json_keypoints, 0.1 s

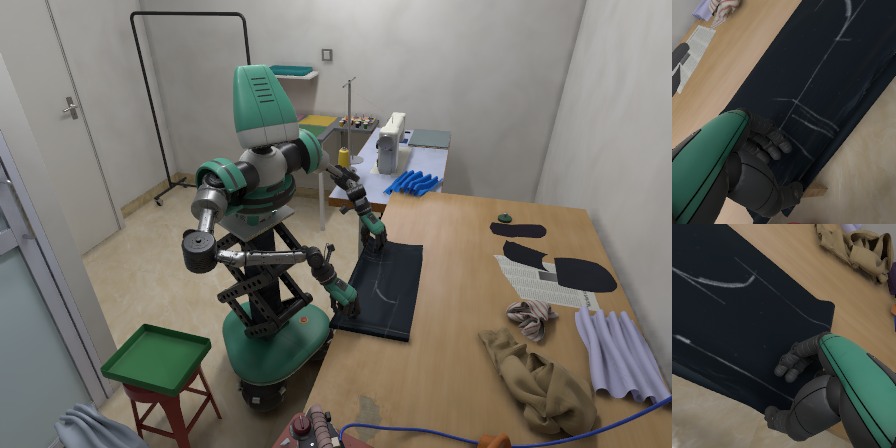R 563 -184 819, -9 -2 -100, 95 31 -9, 36, tips 15 21 124, 24 72 126, 6 72 125, -10 40 66, -21 39 60. L 428 181 820, -10 -1 -100, -99 3 10, 36, tips 15 -21 124, 21 -72 126, 4 -72 126, -13 -73 122, -28 -74 110. Base. Camera 1152 -988 1731, -52 68 -51, 80 60 -1
{"right": {"points": [574.2, -181.2, 938.9, 536.8, -192.8, 822.1, 589.9, -175.3, 816.9], "thumb": [15.1, 20.9, 124.1], "index": [23.5, 71.6, 125.7], "middle": [6.4, 72.5, 125.2], "ring": [-9.8, 40.1, 66.0], "little": [-21.2, 39.3, 59.6]}, "left": {"points": [440.0, 181.8, 939.4, 400.6, 181.9, 822.7, 456.1, 180.2, 817.3], "thumb": [14.9, -21.4, 124.0], "index": [21.3, -72.1, 125.8], "middle": [3.7, -72.2, 125.7], "ring": [-12.8, -73.4, 122.0], "little": [-27.8, -74.4, 109.6]}, "base": [0.0, 0.0, 0.000]}

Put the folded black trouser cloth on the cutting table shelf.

{"right": {"points": [573.0, -182.1, 937.5, 534.5, -194.1, 820.9, 589.1, -176.2, 815.3], "thumb": [15.2, 21.0, 124.1], "index": [23.6, 73.3, 126.1], "middle": [7.3, 74.2, 125.7], "little": [-21.0, 39.3, 60.3]}, "left": {"points": [438.6, 180.8, 939.1, 397.8, 180.9, 822.5, 455.7, 179.2, 816.8], "thumb": [15.0, -21.3, 124.0], "index": [21.8, -75.5, 126.0], "middle": [3.4, -73.6, 126.1], "little": [-27.8, -74.6, 109.5]}}
